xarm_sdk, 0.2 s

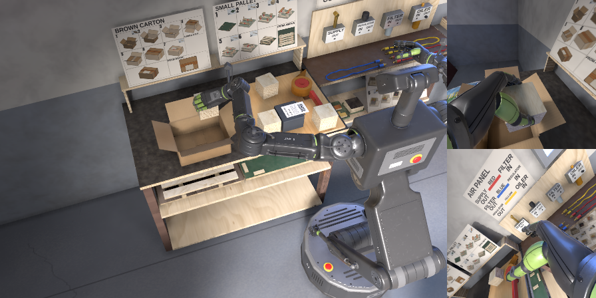R 465 -299 321, 52 84 -15, 84 -54 -9, 96, tips 15 -12 123, 21 106 124, 4 106 125, -13 107 122, -28 104 102. L 554 584 243, 62 9 -78, 6 -100 -7, 82, tips 15 0 125, 21 -97 126, 4 -97 126, -13 -97 122, -28 -102 104. Base. Camera -742 839 1481, 62 -15 -77, -30 -95 -6
right.set_servo_cartesian([464.9, -298.6, 321.1, -149.9, -79.8, 27.6])
right.set_gripper_position(850)
right.move_thumb(14.9, -11.9, 123.1)
right.move_index(21.1, 105.6, 124.2)
right.move_middle(3.9, 106.2, 125.3)
right.move_ring(-12.6, 106.7, 121.6)
right.move_little(-28.2, 104.4, 102.2)
left.set_servo_cartesian([554.0, 583.7, 243.5, -175.0, -38.4, 0.0])
left.set_gripper_position(725)
left.move_thumb(14.8, -0.1, 124.9)
left.move_index(20.6, -96.8, 125.8)
left.move_middle(4.0, -97.1, 125.5)
left.move_ring(-12.8, -97.5, 121.6)
left.move_little(-28.3, -101.7, 103.7)
base.move(0.0, 0.0, 0.0)

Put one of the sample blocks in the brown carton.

right.set_servo_cartesian([464.2, -298.0, 321.6, -149.9, -79.9, 27.6])
left.set_servo_cartesian([542.0, 599.1, 240.9, -174.9, -38.7, 0.1])
left.set_gripper_position(593)
left.move_thumb(17.8, -49.1, 116.9)
left.move_index(20.0, -71.8, 126.8)
left.move_middle(4.0, -82.1, 124.5)
left.move_ring(-12.4, -90.0, 122.3)
left.move_little(-28.1, -101.7, 104.3)
